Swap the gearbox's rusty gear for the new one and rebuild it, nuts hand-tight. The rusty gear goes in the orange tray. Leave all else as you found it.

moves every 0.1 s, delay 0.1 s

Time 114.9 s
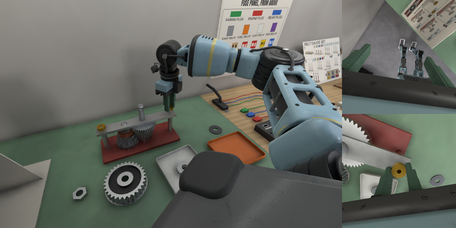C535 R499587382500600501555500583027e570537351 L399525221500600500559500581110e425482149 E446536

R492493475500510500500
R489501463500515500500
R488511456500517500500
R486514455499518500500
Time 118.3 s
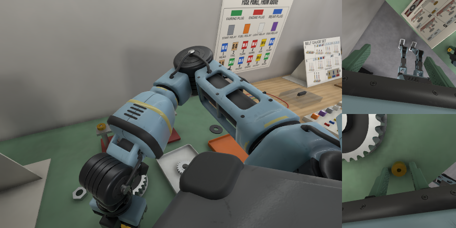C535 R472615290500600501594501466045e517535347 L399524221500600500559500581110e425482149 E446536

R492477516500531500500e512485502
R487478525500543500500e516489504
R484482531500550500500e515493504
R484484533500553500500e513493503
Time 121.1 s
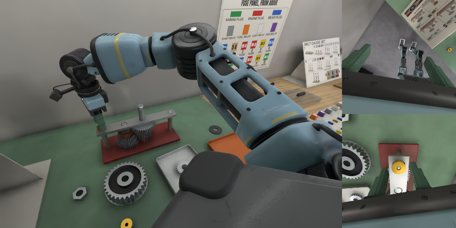C535 R438591355500600501437499578037e515525344 L399525221500600500559500581110e425482149 E446536

R500503500500500500463
hold
hold
hold
R500500500500478500500
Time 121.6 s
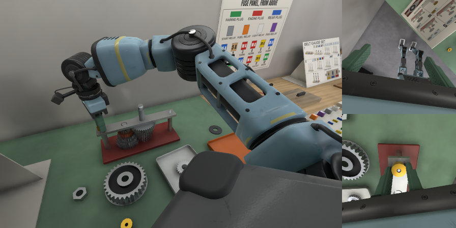C535 R438591355500600501437499577028e515525344 L399525221500600500559500581110e425482150 E446536

R500500500500455500500
R500500500500447499500
R500500500500447499500
R500500500500447499500e500503501
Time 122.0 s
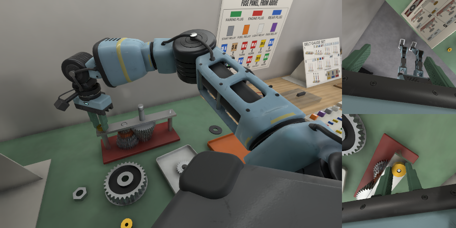C535 R438591355499600501401499515027e515528345 L399525221500600500559500581110e425482150 E446536

R500500500500447499500
R500500500500446499500
R500500500500446499500
R500500500500446499500
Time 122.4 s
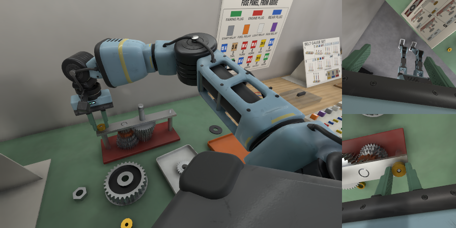C535 R438591355499600501421500438027e516529346 L399524221500600500559500581110e425482149 E446536

R501500500501446499500e498500500
R501500500501447499500
R501500500501447498500
R501500500501446498500
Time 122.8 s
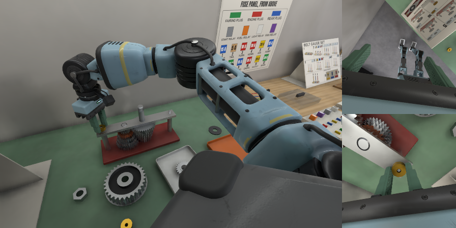C535 R438592355499600501490501400027e516532347 L399526222500600500559500581110e424482150 E446536

R500500500501446499500
R501500500501446499500
R501500501501446499500
R501500501501447499500
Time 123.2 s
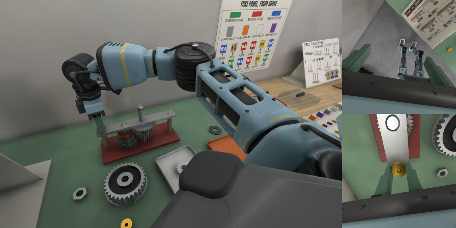C535 R438592355499600501574501432027e516534347 L399526222500600500559500581110e425482150 E446536

R500500501500447499500e499501500
R500500501501446499500
R500500501501446499500
R501500501500447499500
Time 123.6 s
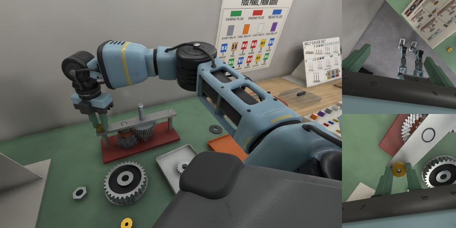C535 R439591355499600501600501497027e517534347 L399524221500600500559500581110e425482149 E446536

R500500501500447499500
R500500501501446498500e498501499
R500500501501446498500
R500500501501447499500
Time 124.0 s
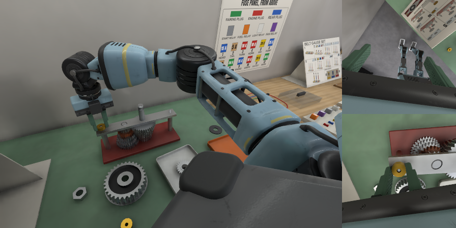C535 R438591355499600501563500577027e516535347 L399525221500600500559500581110e425482150 E446536

R500500501501451499500
R500500501501469499500
R500500501501489499500
hold
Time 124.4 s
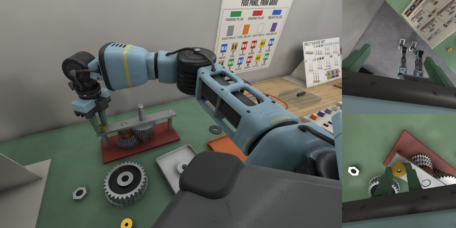C535 R438591355499600500530500595027e516536348 L399525221500600500559500581110e425482150 E446536

hold
R500500501501500500512
hold
R500501500
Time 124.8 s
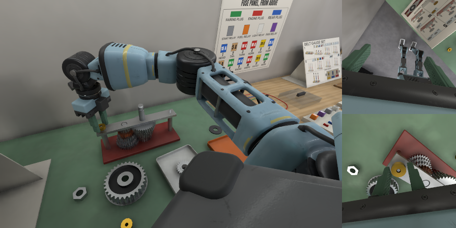C535 R439591355499600501530499595039e516536347 L399525221500600500559500581110e425482149 E446536

hold
R500500499
hold
R500500500500504500500
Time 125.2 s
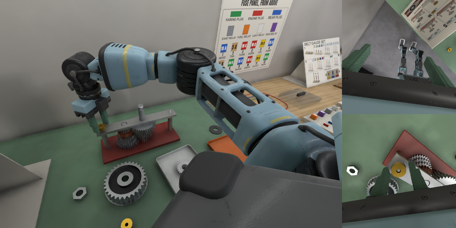C535 R439591355499600501531499595039e516536347 L399525221500600500559500581110e425482150 E446536

R500500500500523500500e499495499
R500500500500544500500
R500500500500553501500
R500500500500554501500
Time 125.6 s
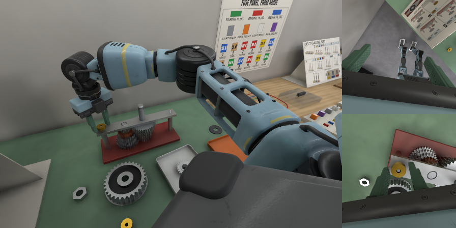C535 R439591355500600502582499557039e516535347 L399525221500600500559500581110e425482150 E446536

R500500500500555501500
R500500500499555501500e500494499
R500500500499554501500
R500499500500555501500
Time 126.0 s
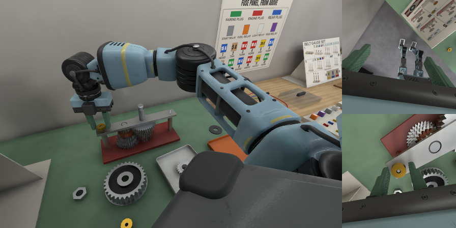C535 R438591355499600501599501488039e516533347 L399525221500600500559500581110e425482150 E446536

R500501499500555500500
R500500500500555501500
R500500500500555501500
R500500500500554501500e500494499
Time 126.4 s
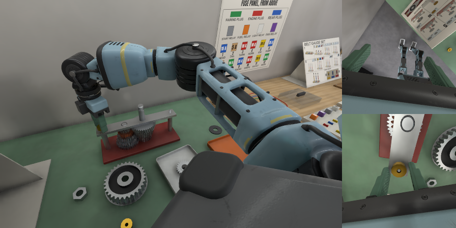C535 R439591355499600501558501418039e516533347 L399525221500600500559500581110e425482150 E446536

R500500500500554501500
R500499500500555500500
R500499501500555500500
R500500500500554501500
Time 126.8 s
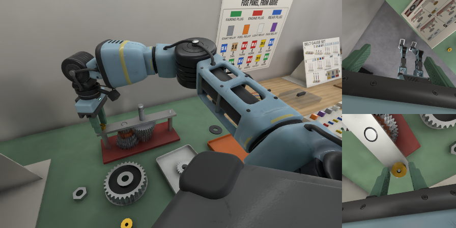C535 R439591355500600501469501405039e516531346 L399525221500600500559500581110e425482149 E446536

R500500500500554501500e501495499
R500500500500555501500
R500500500500555501500
R500501500500554500500e498495498
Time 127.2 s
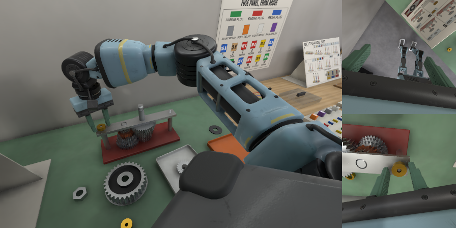C535 R439591355499600501409500459039e516529346 L399525221500600500559500581110e425482150 E446536

R500500500500555500500
R500499500500555501500
R500500500500554501500
R500500500500555501500e498493498
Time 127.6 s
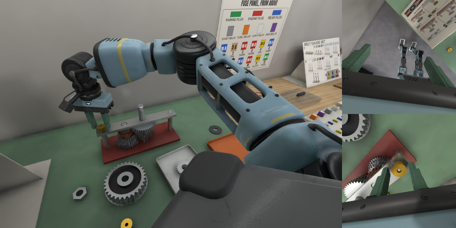C535 R438591355499600501408499540039e515527345 L399525221500600500559500581110e425482150 E446536

R500500499500555501500
R500500500500550501500
R500502500499531500500
R500499500499511500500
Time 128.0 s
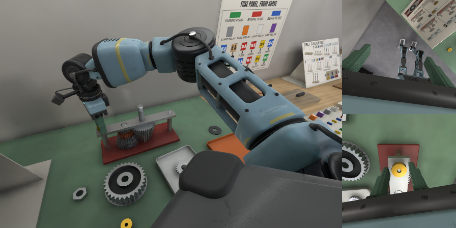C535 R438592355499600501446499584039e515526345 L399526222500600500559500581110e424482150 E446536

hold
R500500500500500500461
hold
hold
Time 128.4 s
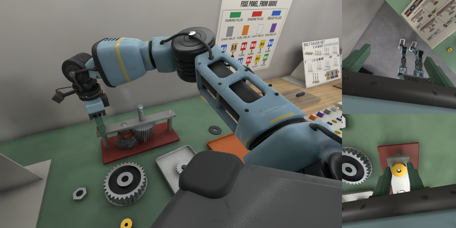C535 R438592355499600501447499585027e515526345 L399526222500600500559500581110e424482150 E446536

hold
R500500500500496500500
R500500500500477500500
R500500500501456499500
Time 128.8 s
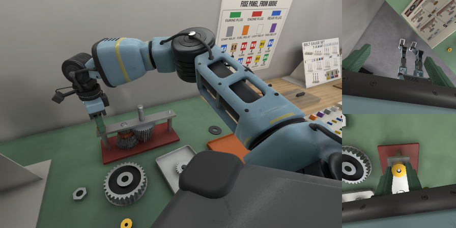C535 R438592355499600501428499569027e515526345 L399526222500600500559500581110e425482150 E446536

R500500500501447499500
R500500500500445499500e500502501
R500500500500445499500
R500500500500445499500
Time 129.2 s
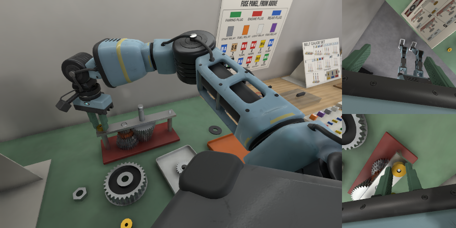C535 R438591355499600501400499493027e515528345 L399525221500600500559500581110e425482150 E446536

R500500500500446499500
R500500500500446499500
R500500500500445499500
R501500500501445499500e500502501
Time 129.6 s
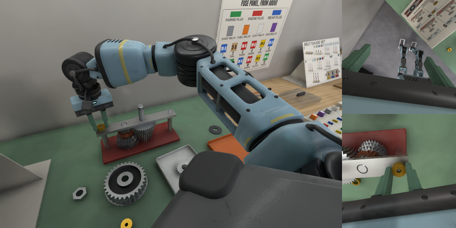C535 R438591355499600501430500429027e516530346 L399525221500600500559500581110e425482149 E446536

R501500500501445499500
R501500500501445498500
R501500500501445498500
R500500500501445499500
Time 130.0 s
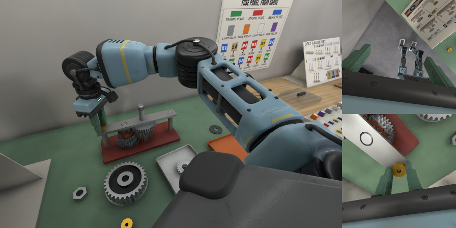C535 R439591355499600501516501401027e516531346 L399524221500600500559500581110e425482149 E446536

R501500500501445499500e500500500
R501500501501445499500
R501500501501446499500
R501500501501446499500
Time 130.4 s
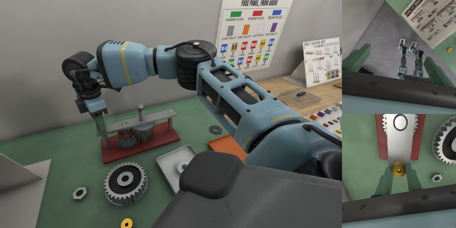C535 R438591355499600500577501436027e516533347 L399525221500600500559500581110e425482150 E446536

R500500501501445499500
R500500501501445499500
R500500501501445499500e499501500
R500500501501445499500
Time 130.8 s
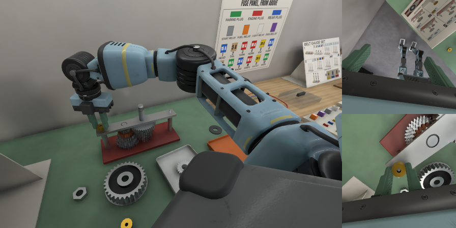C535 R439590355499600501597501525027e516534347 L399524221500600500559500581110e425482150 E446536

R500500501501446499500
R500500501501446499500
R500500501501445498500e498500499
R500500501501449498500
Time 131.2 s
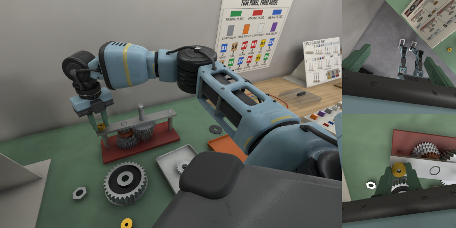C535 R439590355499600500548500588027e517535347 L399524221500600500559500581110e425482149 E446536

R500500501501468499500
hold
R500500501501498500500
hold
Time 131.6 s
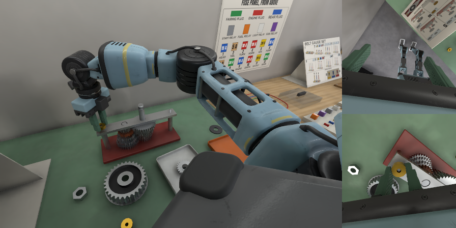C535 R439590355499600500530500595027e517535347 L399524221500600500559500581110e425482149 E446536

hold
R500500501501501500512
hold
R500500500
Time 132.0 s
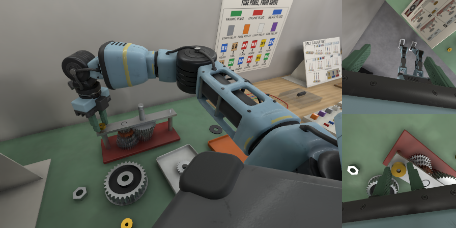C535 R439590355499600501530500595039e517535347 L399524221500600500559500581110e425482149 E446536

hold
hold
hold
R500500500500503500500
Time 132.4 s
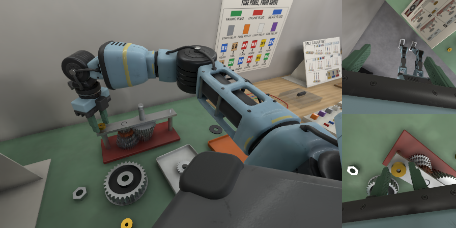C535 R439590355499600501531499595039e517535347 L399524221500600500559500581110e425482149 E446536

R500500500500523500500
R500500500500544500500
R500500500500553501500e499495499
R500500500500554501500
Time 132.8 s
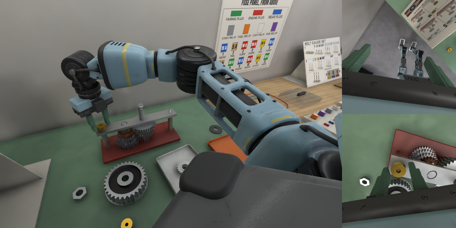C535 R438591355499600501582500557039e516535347 L399525221500600500559500581110e425483150 E446536

R500500500500554501500
R500502499499555501500
R499500500500555501500
R500499500500555501500e499494499
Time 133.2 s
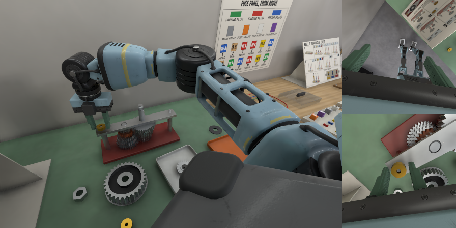C535 R438591355500600501599501488039e516535347 L399525221500600500559500581110e425482150 E446536

R500500500500554501500
R500500500500554501500
R500501500500555500500
R500500500500555501500
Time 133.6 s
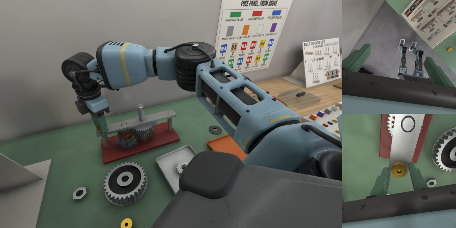C535 R438591355500600501549501413039e516533347 L399525221500600500559500581110e425482150 E446536

R500500500500554501500e501494499
R501499500500554501500
R500499500500555501500
R500499500500555501500
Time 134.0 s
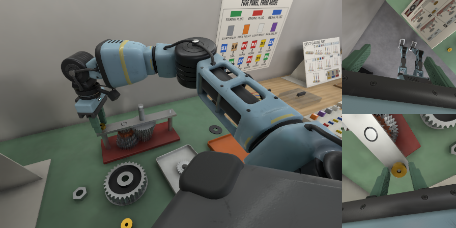C535 R439591355499600501469501405039e516531346 L399524221500600500559500581110e425482150 E446536

R500501500500555501500
R500500500500554501500e499495499
R500500500499555501500
R500500500499555501500
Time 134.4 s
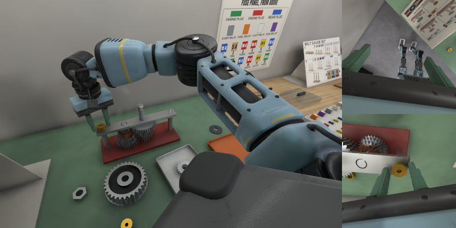C535 R439590355499600501413500450039e516529346 L399524221500600500559500581110e425482149 E446536

R500500500500555500500e497492497
R500500500500554500500
R499499500500554501500
R501501500500555500500
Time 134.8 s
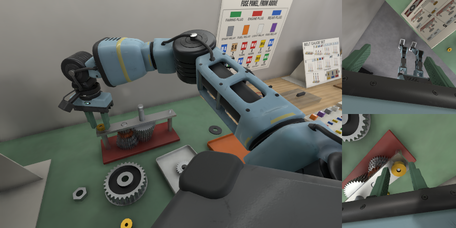C535 R438591355499600501405499530039e515527345 L399525221500600500559500581110e425482150 E446536

R500500500500554500500
R500500500500551501500
R500500500500532501500
R500500500500511500500
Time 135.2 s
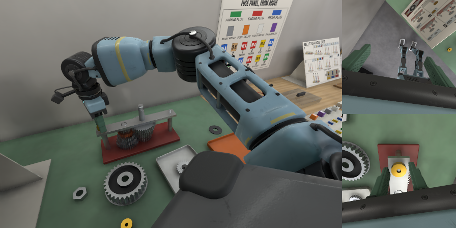C535 R438591355499600501446499584039e515526345 L399525221500600500559500581110e425482150 E446536

hold
R500500500500500500461
hold
hold
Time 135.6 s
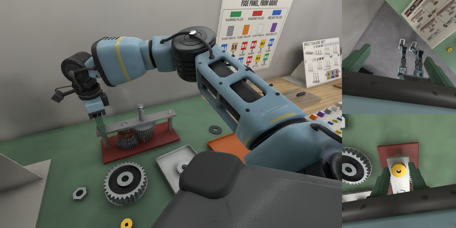C535 R438591355500600501447499585028e515526345 L399525221500600500559500581110e425482150 E446536

hold
R500500500500496500500
R500500500500476500500
R500500500500456499500e500501500
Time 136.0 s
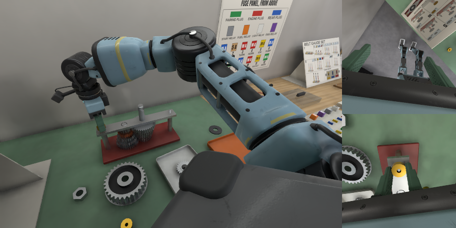C535 R438591355500600501435499576027e515526345 L399525221500600500559500581110e425482150 E446536

R500500500500447499500
R500500500500445499500
R500500500500445499500
R500500500500446499500
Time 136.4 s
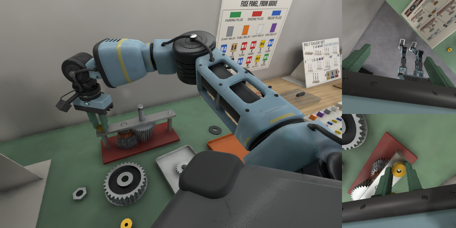C535 R438591355499600501400499494027e515528346 L399525222500600500559500581110e425482150 E446536

R500500500500445499500
R500500500500445499500
R501500500501446498500e498502500
R501500500501445498500
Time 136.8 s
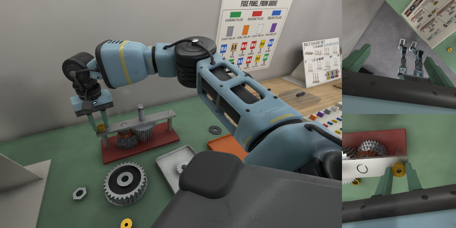C535 R438591355499600501437500422027e516530346 L399525221500600500559500581110e425482150 E446536

R501500500501445499500
R501500500501446499500
R501500500501446498500
R501500500501445499500e499500500
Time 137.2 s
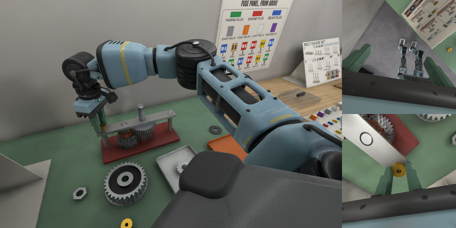C535 R438591355499600500505500400027e516532347 L399525221500600500559500581110e425482149 E446536

R501500500501445499500
R501500500501445499500
R501500501501445499500
R501500501501445499500
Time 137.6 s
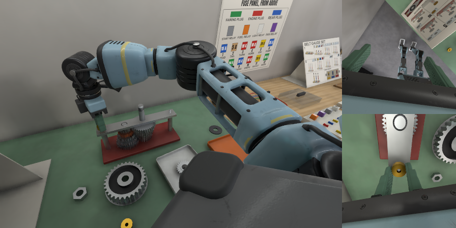C535 R438591355499600500584501445027e516533347 L399525221500600500559500581110e425482150 E446536

R501500501501445499500
R500500501501445499500e499501500
R500500501501445499500
R500500501501445499500
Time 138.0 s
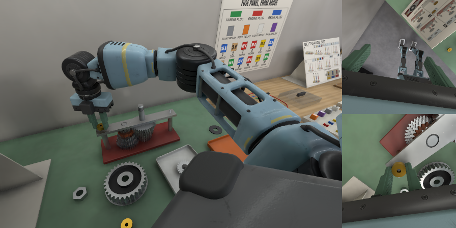C535 R438590355499600500597501525027e516534347 L399524221500600500559500581110e425482150 E446536

R500500501501446499500
R500500501501446499500e499498499
R500500501501445499500
R500500501501448499500
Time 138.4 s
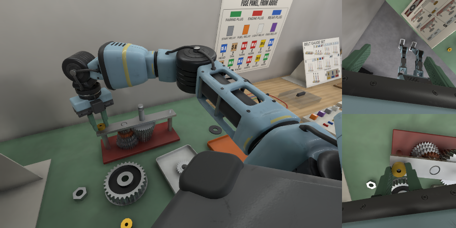C535 R438591355499600500547501588027e516535347 L399525222500600500559500581110e425482150 E446536

R500500501501468499500
hold
hold
hold
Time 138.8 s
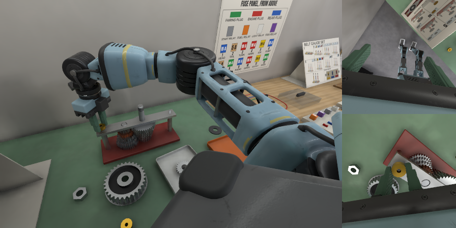C535 R438591355499600500530500595027e516536347 L399525222500600500559500581110e425482150 E446536

R500500501501500499512
hold
hold
R500500499501500500500
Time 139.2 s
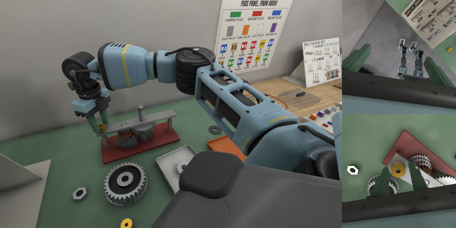C535 R438591355500600501530500595039e516536347 L399525222500600500559500581110e425482150 E446536

hold
hold
R500500500500513500500
R500500500500535501500
